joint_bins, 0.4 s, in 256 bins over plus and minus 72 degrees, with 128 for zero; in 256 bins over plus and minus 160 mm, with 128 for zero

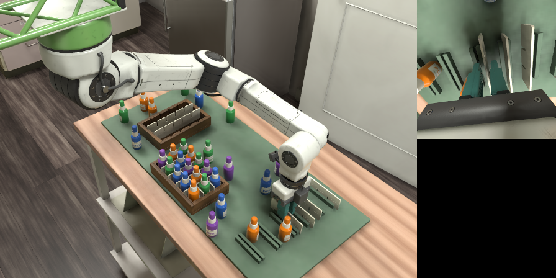R joints -10 69 99 88 -69 -81 10, 692 -299 53, 0 0 -100, 100 -3 0, 18. Torso joints 605. Base. Camera 63 -747 992, 46 58 -67, 78 -62 0

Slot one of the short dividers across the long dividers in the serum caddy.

128 128 128 128 128 128 128 0 128 128 128 128
